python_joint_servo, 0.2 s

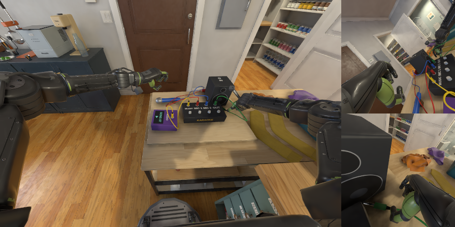R joints 89 50 -123 64 56 -38 112, 645 -472 32, 32 19 -93, 50 -87 0, 34, tips 16 12 115, 16 78 110, 7 44 74, -10 40 66, -22 39 59. L joints 103 24 -121 70 31 19 71, 659 -12 239, 35 -51 -79, -37 69 -62, 14, tips 17 -27 106, 17 -68 108, 7 -44 74, -10 -40 66, -21 -39 60. Torso joints 405. Base. Camera 105 -8 575, 69 -6 -72, -8 -100 0
right.servo_j([1.559, 0.866, -2.139, 1.114, 0.985, -0.666, 1.946])
right.gripper.move(0.034)
right.move_thumb(0.016, 0.012, 0.115)
right.move_index(0.016, 0.078, 0.110)
right.move_middle(0.007, 0.044, 0.074)
right.move_ring(-0.010, 0.040, 0.066)
right.move_little(-0.022, 0.039, 0.059)
left.servo_j([1.795, 0.411, -2.108, 1.216, 0.543, 0.325, 1.235])
left.gripper.move(0.014)
left.move_thumb(0.017, -0.027, 0.106)
left.move_index(0.017, -0.068, 0.108)
left.move_middle(0.007, -0.044, 0.074)
left.move_ring(-0.010, -0.040, 0.066)
left.move_little(-0.021, -0.039, 0.060)
torso.move(0.405)
base.move(0.000, 0.000, 0.000)

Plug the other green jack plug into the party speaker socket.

right.servo_j([1.554, 0.870, -2.137, 1.122, 0.984, -0.638, 1.916])
right.gripper.move(0.022)
right.move_thumb(0.016, 0.022, 0.106)
right.move_index(0.017, 0.069, 0.107)
right.move_middle(0.007, 0.043, 0.074)
right.move_little(-0.021, 0.039, 0.059)
left.gripper.move(0.015)
left.move_thumb(0.017, -0.026, 0.106)
left.move_ring(-0.010, -0.040, 0.065)
left.move_little(-0.022, -0.039, 0.059)
